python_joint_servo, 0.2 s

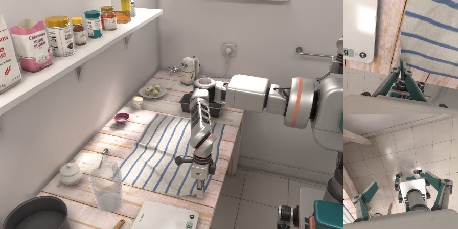R joints 123 0 -94 84 -101 107 -131, 489 75 996, 0 0 -100, 0 -100 0, 144. L joints 109 87 86 112 -56 -106 -72, -246 576 829, 3 0 -100, 100 5 3, 2. Torso joints 204. Camera -1096 384 1720, 80 29 -52, 34 -94 -1
right.servo_j([2.140, -0.003, -1.639, 1.472, -1.767, 1.875, -2.283])
right.gripper.move(0.144)
left.servo_j([1.895, 1.523, 1.495, 1.947, -0.970, -1.855, -1.260])
left.gripper.move(0.002)
torso.move(0.204)

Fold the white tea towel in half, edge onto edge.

left.servo_j([1.889, 1.523, 1.487, 1.947, -0.965, -1.875, -1.250])
left.gripper.move(0.005)
